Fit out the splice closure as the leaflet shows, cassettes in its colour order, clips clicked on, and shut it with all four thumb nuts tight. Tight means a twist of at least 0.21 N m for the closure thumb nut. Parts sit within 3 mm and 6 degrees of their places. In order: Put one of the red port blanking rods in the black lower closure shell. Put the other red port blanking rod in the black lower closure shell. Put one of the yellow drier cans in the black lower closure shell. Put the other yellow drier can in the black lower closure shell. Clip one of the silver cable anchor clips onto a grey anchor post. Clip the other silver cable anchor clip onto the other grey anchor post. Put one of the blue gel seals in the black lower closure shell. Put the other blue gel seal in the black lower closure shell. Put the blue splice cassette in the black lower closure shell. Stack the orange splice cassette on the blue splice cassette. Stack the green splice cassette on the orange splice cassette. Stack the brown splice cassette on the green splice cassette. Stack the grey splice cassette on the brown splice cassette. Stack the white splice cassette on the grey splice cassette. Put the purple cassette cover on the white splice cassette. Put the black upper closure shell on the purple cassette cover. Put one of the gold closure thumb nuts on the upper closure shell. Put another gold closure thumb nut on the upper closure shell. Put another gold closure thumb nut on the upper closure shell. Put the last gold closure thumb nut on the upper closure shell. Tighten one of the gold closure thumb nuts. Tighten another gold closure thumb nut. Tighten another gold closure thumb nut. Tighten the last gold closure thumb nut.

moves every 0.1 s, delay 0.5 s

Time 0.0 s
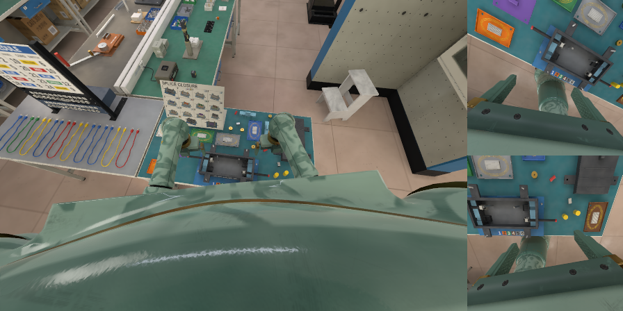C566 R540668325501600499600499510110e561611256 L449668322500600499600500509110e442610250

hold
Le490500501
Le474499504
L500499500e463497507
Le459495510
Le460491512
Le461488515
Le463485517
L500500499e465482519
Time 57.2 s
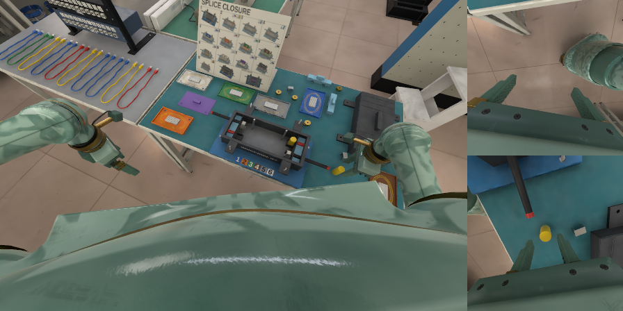C566 R603642295500600500541500591046e605595223 L410622297500600500571500430110e363553244

R500503500
R500501500
hold
hold
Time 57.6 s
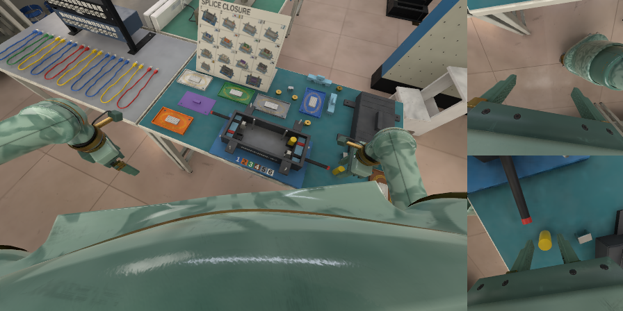C566 R602648296500600500541500591046e601598224 L410621297500600500571500430110e363553244

R501500499500500500460
R501500499500500500460
R500500500500500500465
hold
hold
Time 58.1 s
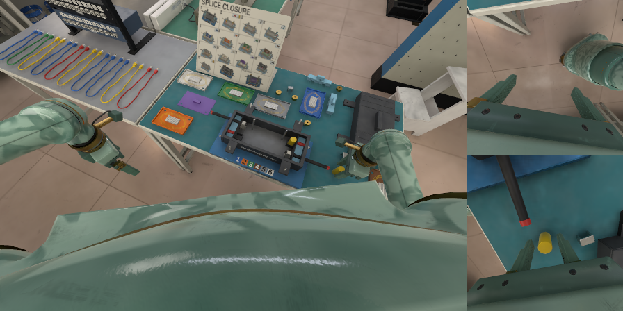C566 R602650296500600500541500591046e600599224 L410621297500600500571500430110e363553244

hold
hold
hold
R500489500
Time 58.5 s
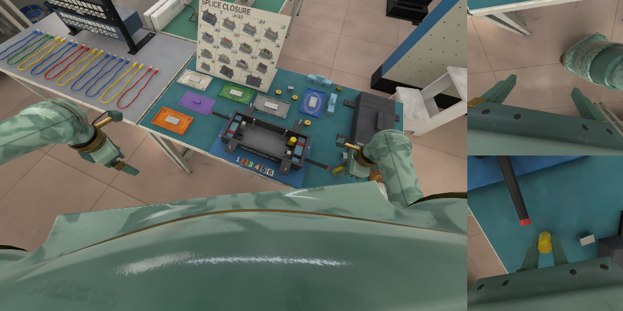C566 R602650296500600500541500591023e600599224 L410621297500600500571500430110e363553244

R500478500
R500468499e516489502
R499462499e522484504
R497455501
R491452504
R475460510
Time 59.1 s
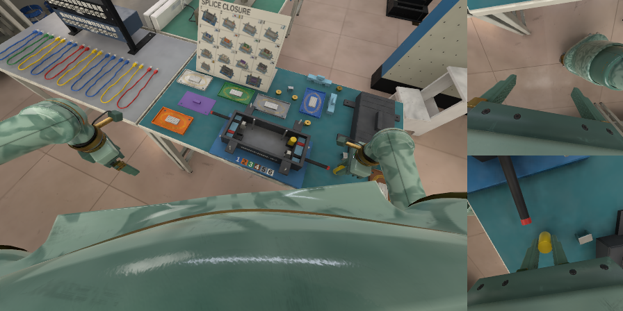C566 R602647296500600500541500591023e600598224 L410621297500600500571500430110e363553244

R460473516e525476539
R451486520500500501500e511488547
R447495521e500498550
R445498521e490506552
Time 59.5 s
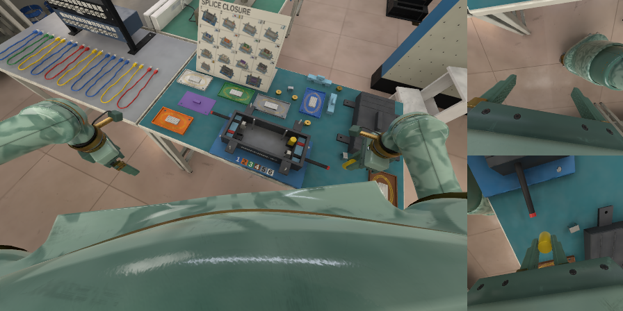C566 R601630296501600500541499591023e610591225 L410621297500600500571500430110e363553244

R445499521e481511551
R445499521e473513550
R445498521e469512549
R445498521e468505549
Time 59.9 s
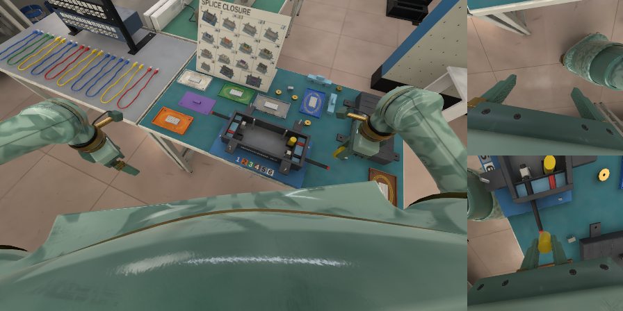C566 R587620302501600500541500591023e622580241 L410622297500600500571500430110e363553244

R445499521e465502547
R445498521e463498544
R445498520e459499540
R445498521e454501534
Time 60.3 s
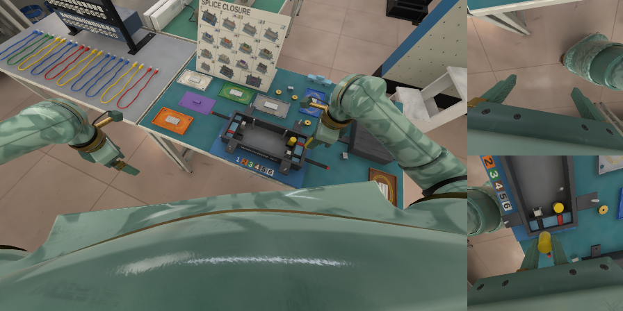C566 R562620312501600500541500591023e615583263 L410622297500600500571500430110e363553244

R445499520500500501500e453498531
R447500520e455494528
R451502519e455498520
R458510516
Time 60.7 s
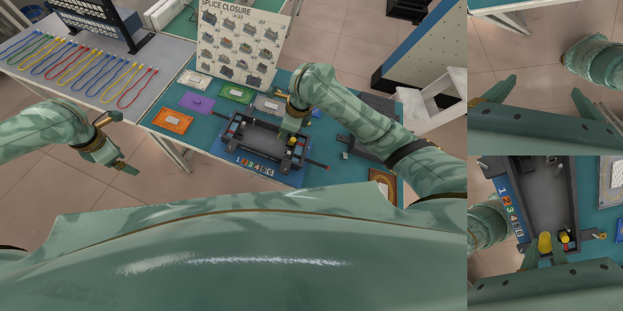C566 R539620321501600500541500591023e600585283 L410622297500600500571500430110e363553244

R467519512
R479525507
R489527504
R496524502
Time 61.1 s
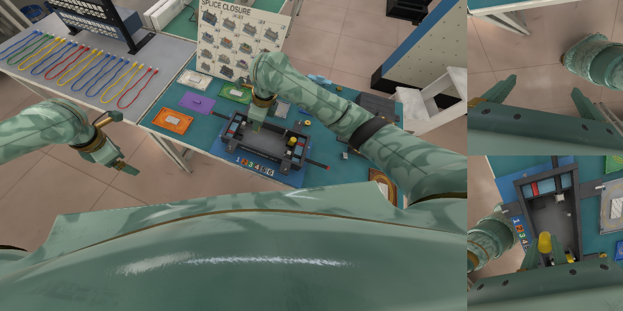C566 R517621330501600499541501591023e582583297 L410622297500600500571500430110e363553244

R498519501
R499511500
hold
hold
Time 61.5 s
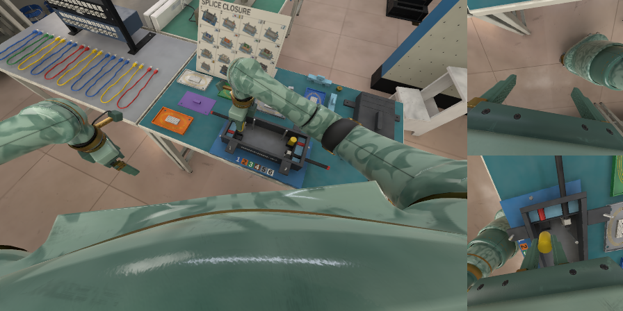C566 R506629334501600499541501591023e566586298 L410621297500600500571500430110e363553244

hold
hold
R501500499
hold
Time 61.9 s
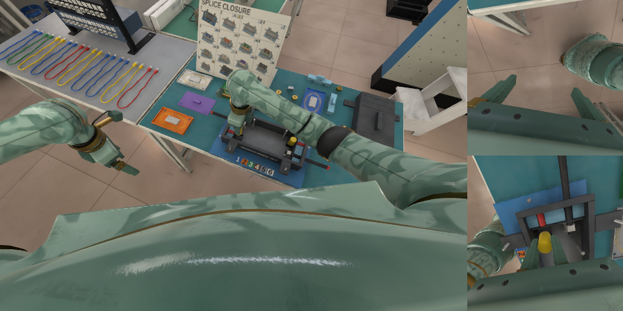C566 R505636335500600500541500591023e564590295 L410621297500600500571500430110e363553244

R501501500
R500503500
R500505500
R500506499
R500505499
R500505500
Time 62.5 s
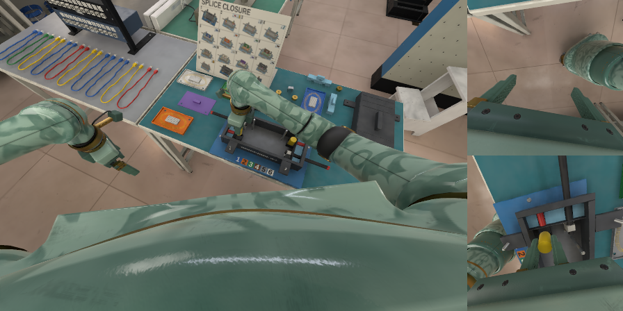C566 R505636334500600500541500591023e564590295 L410621297500600500571500430110e363553244

R500505500
R500505500
R500505500
R500505500
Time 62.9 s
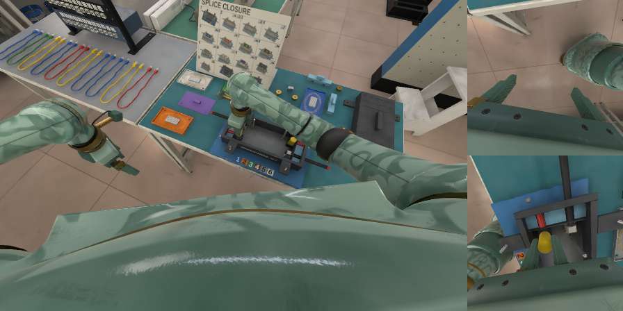C566 R505638334500600500541500591023e564591295 L410621297500600500571500430110e363553244

R501505500
R501505499
R500505499
R500505499
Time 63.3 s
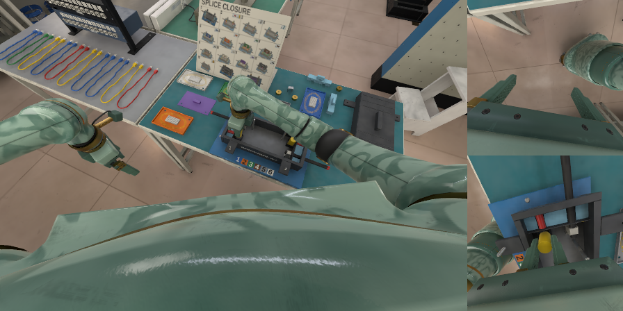C566 R505640334500600500541500591023e564591294 L410621297500600500571500430110e363553244

R500505500
R500505500
R500505500
R501505500
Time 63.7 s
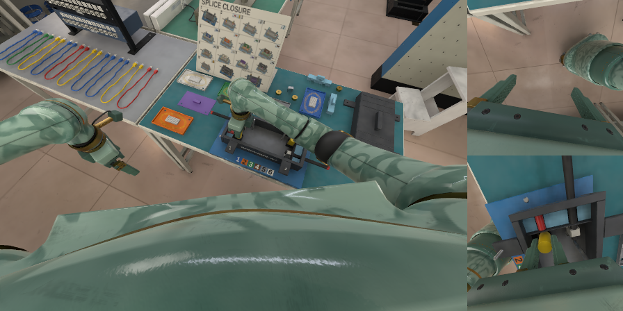C566 R505643334500600500541500591023e564592293 L410621297500600500571500430110e363553244

R501505500
R500505500
R500500500
hold
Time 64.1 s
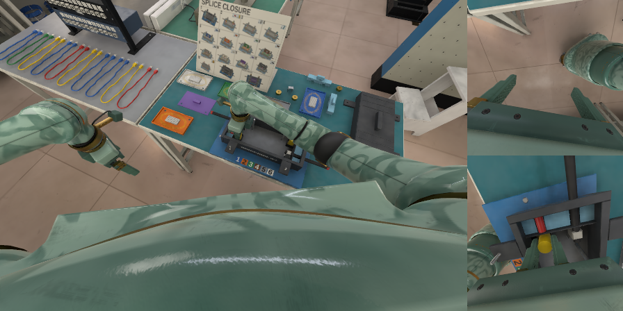C566 R505645334500600500541500591023e563593293 L410621297500600500571500430110e363553244

hold
hold
hold
hold
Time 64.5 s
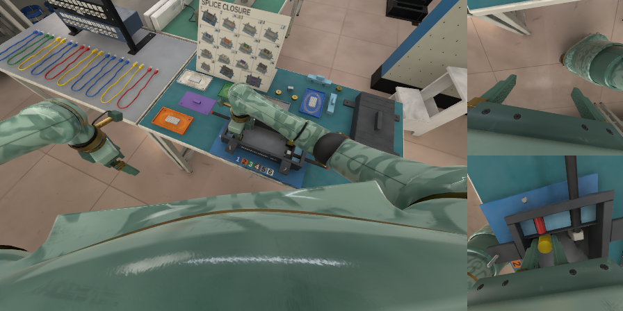C566 R505646335500600500541500591023e563593293 L410621297500600500571500430110e363553244

R500500499500500500511
hold
hold
hold
R500495500
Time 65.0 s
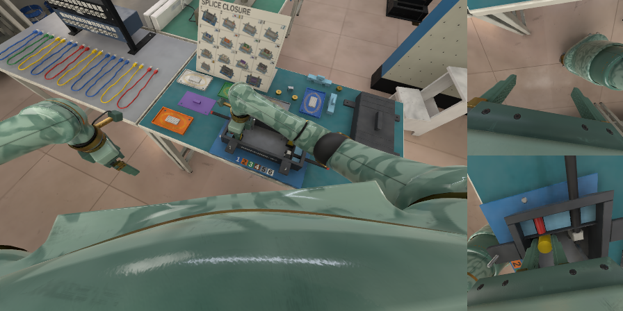C566 R505646335500600500541500591023e563593292 L410621297500600500571500430110e363553244

R500487500
R501477500500501500500
R502469499500503500500
R508465498500508500500
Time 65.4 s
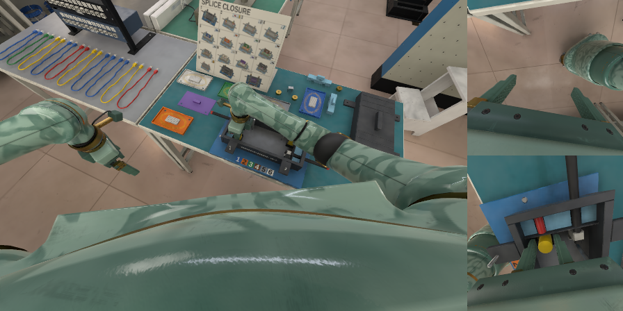C566 R505646334500600500541500591034e563593292 L410621297500600500571500430110e363553244

R521465496499517500500
R535472493499526500513
R544484491499531500500
R548494490499533500500
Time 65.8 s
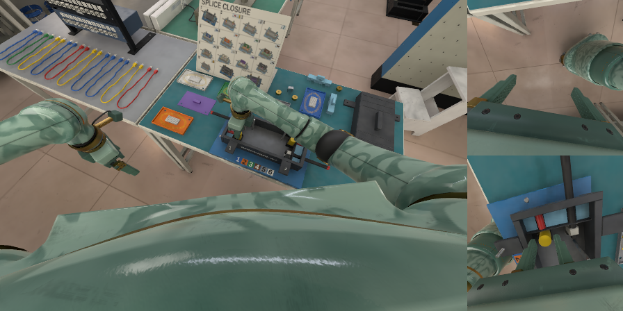C566 R505641334500600500542500591034e564592293 L410621297500600500571500430110e363553244

R547499491499533500500e543495484
R544500491499533500500e539496482
R543501491499533500500e537493482
R541501492499533500500e535490482
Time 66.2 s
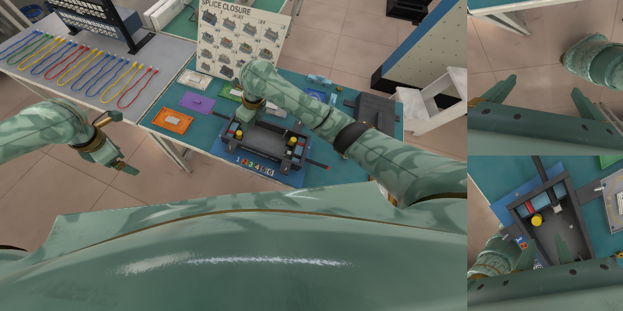C566 R516626332500600501566500575047e574587296 L410622297500600500571499430110e363553244

R540500492499533500500e533489481
R539500492499533500500e532488480
R538500492500532500500e530487479
R539500493500532500500e529485478
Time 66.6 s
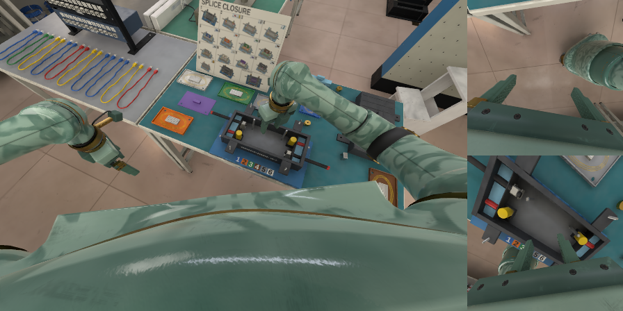C566 R535626328500600500594500535047e592584290 L410621297500600500571499430110e363553244

R539500492499533500500e527484478
R538500492499533500500
R538500492500532500500
R539500492500532500500
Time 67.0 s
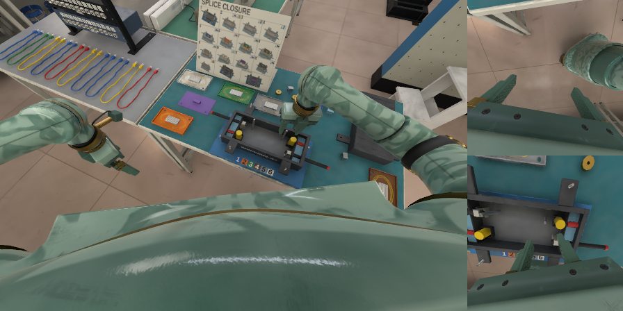C566 R552626325500600500599500487047e607580282 L410621297500600500571500430110e363553244

R539500492500532500500
R540500492500533500500
R542500491499533501500
R544500491499532501500
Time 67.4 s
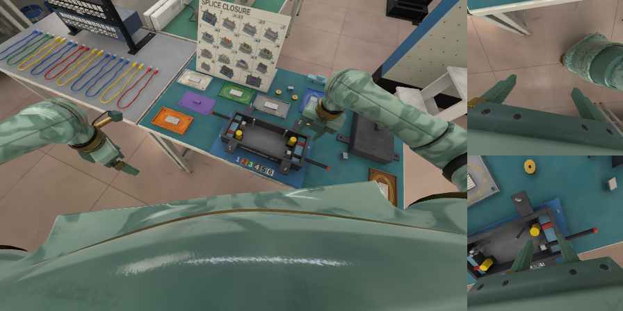C566 R568626321500600500581500442047e618573272 L410621297500600500571500430110e363553244

R545500491500531500500
R544500491500530500500
R541502492500526500500
R536507493500522500500
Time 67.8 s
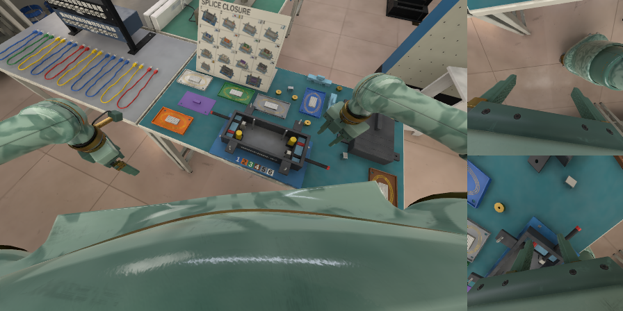C566 R585626318500600500545500411047e628562263 L410621297500600500571500430110e363553244

R528513495500517500500
R519516496500512500500
R510517498500507500500
R504514498500503500500
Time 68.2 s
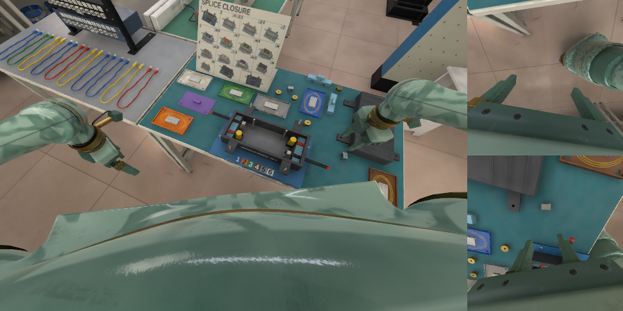C566 R603626314500600500500500400047e634545255 L410621297500600500571500430110e363553244

R501507499
hold
R500500500
hold
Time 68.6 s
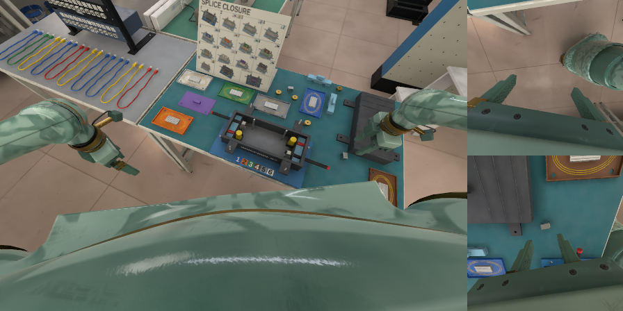C566 R614632312500600500478500403047e635538254 L410621297500600500571500430110e363553244

hold
R500505500
R500512500
R500519499
R500523499500499499500
R500525499
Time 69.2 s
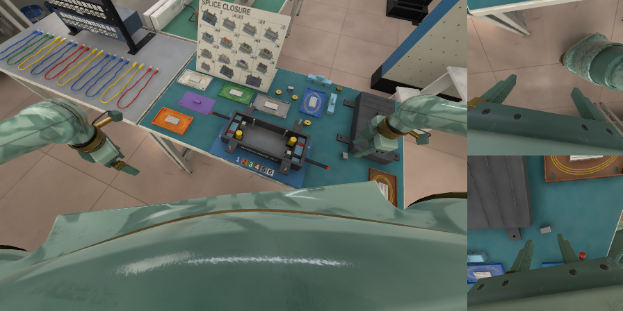C566 R615635312500600500476500403047e635541254 L410621297500600500571500430110e363553244

R500524499
R500520499
R500515500
R500508500
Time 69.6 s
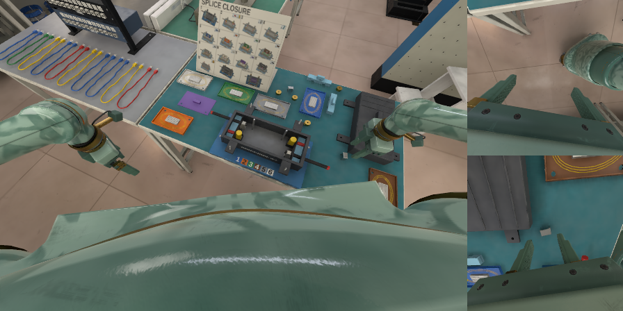C566 R615640312499600500476500403047e634545254 L410621297500600500571500430110e363553244

R500504500500500500500
hold
R500500500
hold
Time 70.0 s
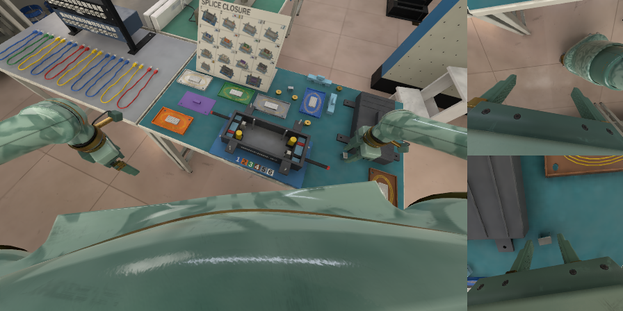C566 R615650311500600500477500403047e632554254 L410621297500600500571500430110e363553244

R500499500500500500460
R500499500500500500460
R500500500500500500467
hold
